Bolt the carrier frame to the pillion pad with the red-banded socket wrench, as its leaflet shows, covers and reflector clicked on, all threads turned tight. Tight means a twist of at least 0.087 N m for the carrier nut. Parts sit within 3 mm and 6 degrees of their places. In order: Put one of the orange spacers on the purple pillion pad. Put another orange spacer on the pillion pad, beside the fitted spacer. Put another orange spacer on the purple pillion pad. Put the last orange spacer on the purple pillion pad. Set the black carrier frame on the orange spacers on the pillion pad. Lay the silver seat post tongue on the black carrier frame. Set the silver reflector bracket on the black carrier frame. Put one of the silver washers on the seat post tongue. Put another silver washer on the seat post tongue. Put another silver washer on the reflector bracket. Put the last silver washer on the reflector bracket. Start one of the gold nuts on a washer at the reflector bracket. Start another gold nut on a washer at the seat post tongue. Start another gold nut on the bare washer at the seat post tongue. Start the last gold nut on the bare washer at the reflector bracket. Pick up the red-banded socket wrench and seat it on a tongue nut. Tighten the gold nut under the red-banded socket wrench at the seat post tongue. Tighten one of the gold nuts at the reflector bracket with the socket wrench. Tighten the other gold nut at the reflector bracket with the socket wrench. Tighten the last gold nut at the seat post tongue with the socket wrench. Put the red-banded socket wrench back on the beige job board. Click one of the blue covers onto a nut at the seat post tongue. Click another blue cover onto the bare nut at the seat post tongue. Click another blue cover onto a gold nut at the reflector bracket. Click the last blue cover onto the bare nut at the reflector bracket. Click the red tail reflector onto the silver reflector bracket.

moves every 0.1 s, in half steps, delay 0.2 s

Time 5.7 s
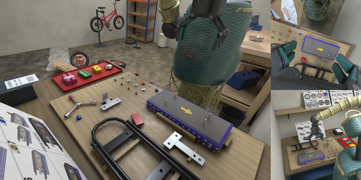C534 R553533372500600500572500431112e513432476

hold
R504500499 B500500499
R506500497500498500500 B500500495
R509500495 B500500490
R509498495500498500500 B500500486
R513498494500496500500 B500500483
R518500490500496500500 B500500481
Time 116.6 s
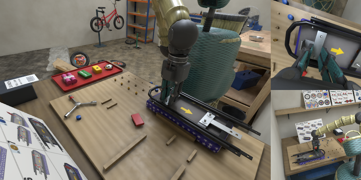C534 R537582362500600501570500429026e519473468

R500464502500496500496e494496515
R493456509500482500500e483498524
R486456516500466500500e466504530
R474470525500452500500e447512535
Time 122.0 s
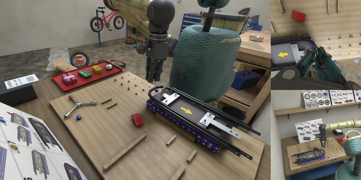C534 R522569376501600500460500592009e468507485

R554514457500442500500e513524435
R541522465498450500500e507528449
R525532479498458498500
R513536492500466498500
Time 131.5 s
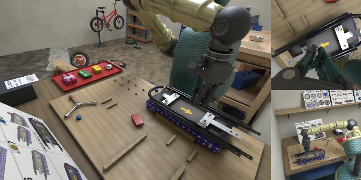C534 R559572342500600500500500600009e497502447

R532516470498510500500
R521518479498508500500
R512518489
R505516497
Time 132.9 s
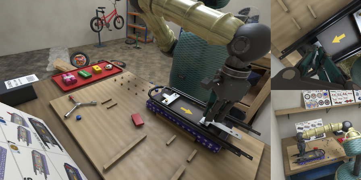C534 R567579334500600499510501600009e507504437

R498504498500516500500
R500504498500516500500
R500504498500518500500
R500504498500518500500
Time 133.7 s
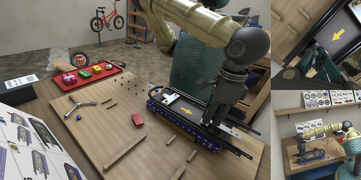C534 R566581333501600499531501595009e509502437

R499502496500536502500e516488500
R499500496500534500500
R498498498500520500500
R500494498
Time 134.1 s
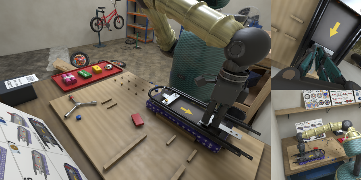C534 R565581332500600499559500581009e512499437

R500494500
hold
hold
R500498500
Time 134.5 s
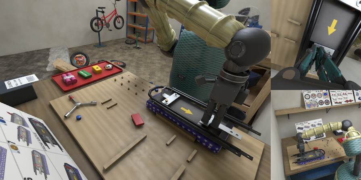C534 R565581332500600499566500576009e513498437

R500500500500500500508
hold
hold
hold
R500498502500500500505
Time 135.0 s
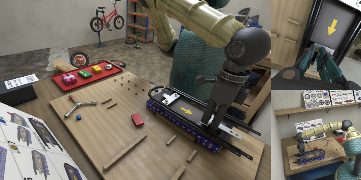C534 R565581332500600499566500575018e513498437

R495484505
R486470512
R472472528500496500500
R457480545500492500500e457488545
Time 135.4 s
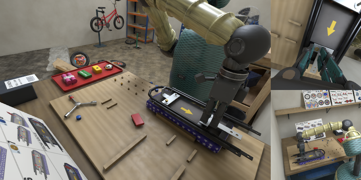C534 R564580332500600499566500576022e513497438

R442488556500490500500e444492557
R432492565500488500500e438492566
R430492571502488500500e437494572
R429490573502488500500e439498574
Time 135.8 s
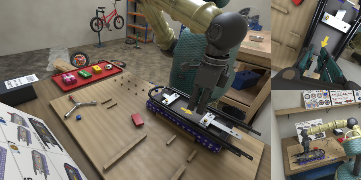C534 R553575343500600499561501579022e505494448

R427492573502488500500e439500576
R428492571502488500500e443502579
R428492571500486500500e446506581
R427494573502486500500e448510582
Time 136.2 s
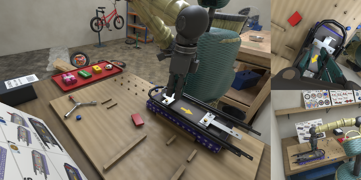C534 R537573359500600499553501585022e491494465

R425496572502488500500e450512582
R428504571502488500500e450516580
R430518569502488500500e453524576
R432530569502488500500e455528575
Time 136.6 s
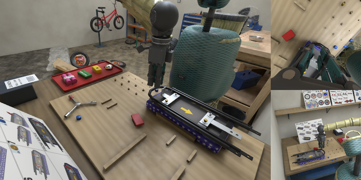C534 R523572373501600499545501589022e479496484

R434536566502488500500e458532571
R437534562500488500500e462532567
R444532557500490502500e467532562
R448530551502490502500
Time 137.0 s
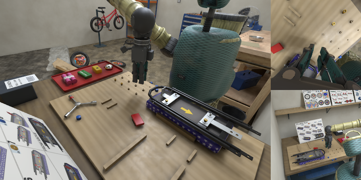C534 R506579390501600499535501594022e469502501

R455526544502492500500
R462522537500494500500
R469518532500494500500
R474514525e488518527
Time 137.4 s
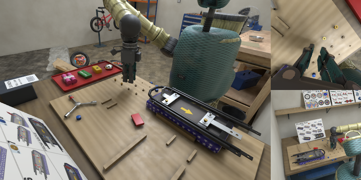C534 R495585401501600499529501596022e462508514

R481510518e491514519
R488508512e494508511
Re497504506
hold
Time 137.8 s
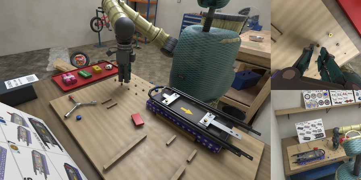C534 R490588407501600499527501596022e460512521

hold
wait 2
R500500500
R500508500
R502522500
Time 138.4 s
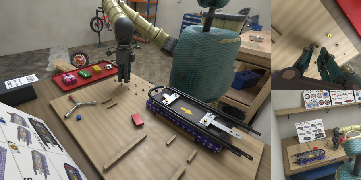C534 R490588407501600499527501596022e459513522

R502530500
R500524500
R500514500
hold
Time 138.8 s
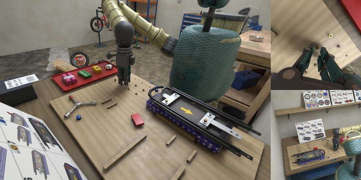C534 R490593407501600499527501596022e459514521

hold
R502500500500500500486
hold
hold
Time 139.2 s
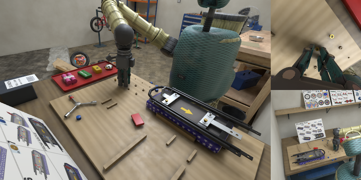C534 R490595407501600499527501596022e458514521

hold
R500500500500500500497
hold
hold
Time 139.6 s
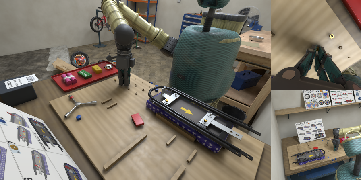C534 R490595407501600499527501596010e458514521

R505480497
R509460493e509486495
R525450479500504502500e515478480
R541452465500510500500e521468463
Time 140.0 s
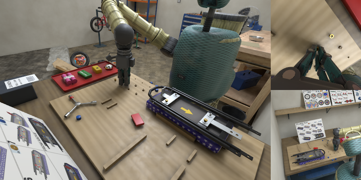C534 R490593407501600499527501596009e459514521

R557454451502514500500e530460444
R571456441500516500500e536456430
R578458436500516500500e541456427
R578458436500518500500e545456425
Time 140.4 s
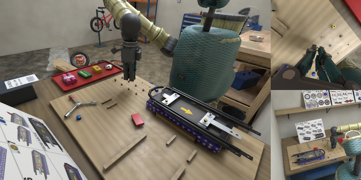C534 R498582400500600499533500594009e463507513

R578460436500518500500e548460428
R578460434498516500500e552462429
R580472434498516500500e553468425
R582486433500518500500e553474421
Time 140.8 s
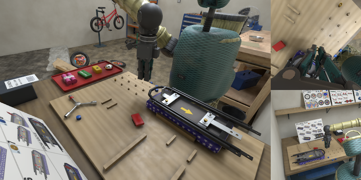C534 R513574388500600500544500590009e474497496

R584496431500518498500e556480419
R585500429498516498500e560482419
R584502431498516500500e561486422
R582506431498518500500e563492422
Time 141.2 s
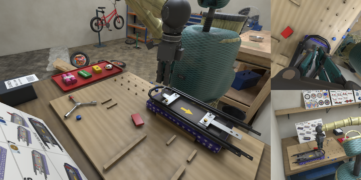C534 R533569371500600500557500582009e486491479

R582510431498518500500e565496424
R580512434498516500500e565498426
R575512440500514500500e560502434
R566512445500514500500
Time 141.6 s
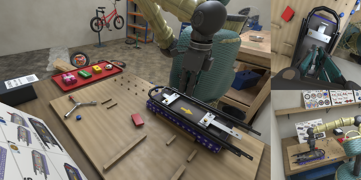C534 R552570355500600500567500574009e501488461

R555512453498512500500
R548512460498510500500
R537516469498506500500
R528520476498504500500
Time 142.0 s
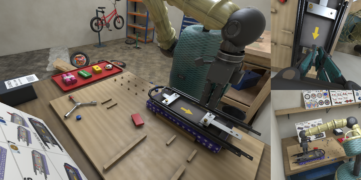C534 R565573344500600500574500567009e514489447

R516520488e504512482
R505516497
R500510500
R500504500
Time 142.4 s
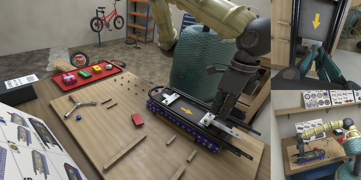C534 R573577337500600500577500564009e519491441

hold
hold
R497502506
R497506510
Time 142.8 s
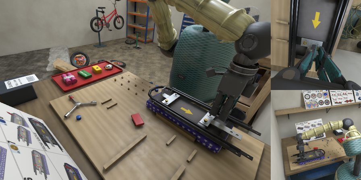C534 R573578337500600499577501564009e519492440

R495510507502502498500
R495510505
R498508502500508500500
R500504500500514502500
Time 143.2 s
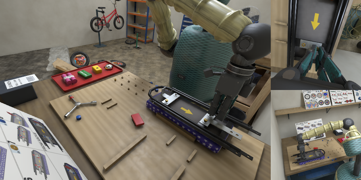C534 R573580339500600500577500563009e518492441

R500504500500516500500
R498504498500518500500
R496504499500518500500
R498504500500518500500
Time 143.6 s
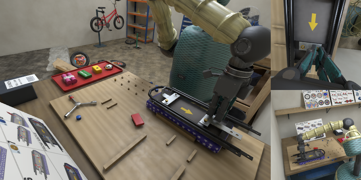C534 R572581339500600500583500556009e519491441

R496502497500524500500
R496502497500532500500e516492502
R496502497500536500500
R494502497500536500500
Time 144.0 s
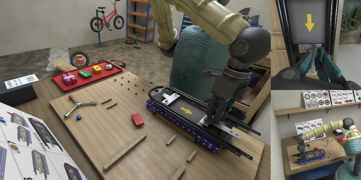C534 R572582339501600500591499542009e522489442

R496502499500536502500
R496500499500534502500
R496498499500520500500
R498496500
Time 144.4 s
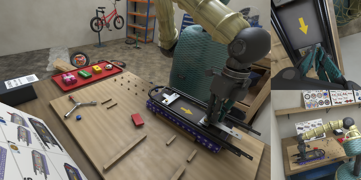C534 R571582338501600500598499519009e527486443

hold
R500494500
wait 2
R500498500
R500500500500500500508
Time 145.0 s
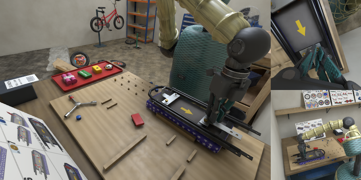C534 R570582338501600500600499507009e528485443

hold
hold
hold
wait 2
R500498500500500500505
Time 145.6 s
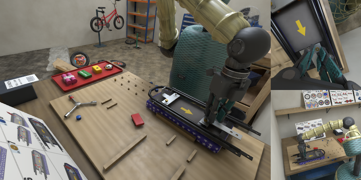C534 R570582338501600500600499507017e528485443

R495484505e493496507
R486468512500504500500e489490519
R466468528500508500500e481482534
R448478541500514500500e473478547
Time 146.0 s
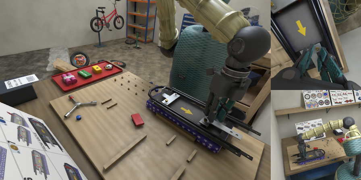C534 R570580338501600500600499507022e528484444

R434486551500518500500e466476558
R425488560500520500500e463476565
R418490565502520500500e462476569
R418492565502520500500e464480570
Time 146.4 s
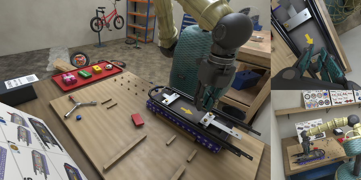C534 R559575347501600500600499497022e522480454

R416492565502522500500e466482572
R416490565500522500500e468484572
R418490565500522502500e470486573
R418492567502522502500
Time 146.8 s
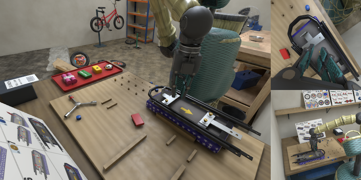C534 R541573361501600500598499481022e513475471

R416498565502522500500
R416504565502522500500
R418516565502520502500e473500561
R421524562502520502500e472504557
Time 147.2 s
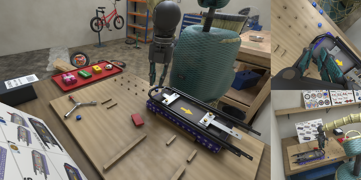C534 R523572376501600499593499464022e507472488

R421528562500522500500e474506553
R421530562500522500500e476506553
R423528562502520502500e479506550
R425526560502520502500
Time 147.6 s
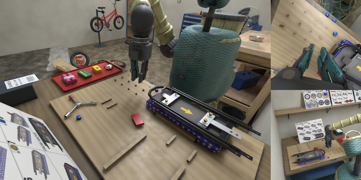C534 R507576389501600500588499452022e500473501

R430524555502520500500
R438524550502518500500
R446520543500514502500e485508532
R455516536500512502500e486508530
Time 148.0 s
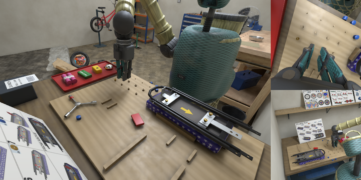C534 R488583404501600500577499437022e496475512

R461512531500508502500e491508523
R470512524502506500500e494506515
R479508517e494504511
R484506512e495502507
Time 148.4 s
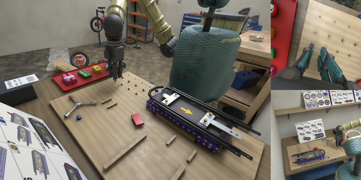C534 R477587412501600499571499430022e493477519

Re497502504
hold
R500498500
R500498500
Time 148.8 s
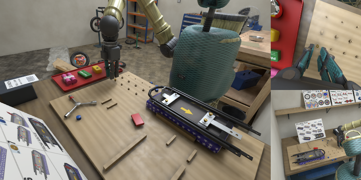C534 R474589415501600500570499429022e491478521

R502502500
R502512498
R502520498
R502522500
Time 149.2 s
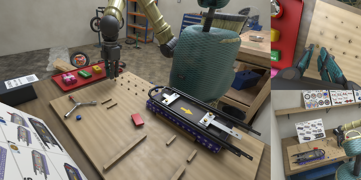C534 R474589415501600500570500429022e491478521

R502520500
R502516500
R500510500
R500504500
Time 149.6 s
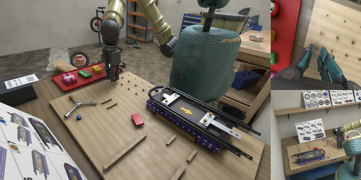C534 R474593415501600500570500429022e491478519

hold
R500500498500500502486
hold
R502500500
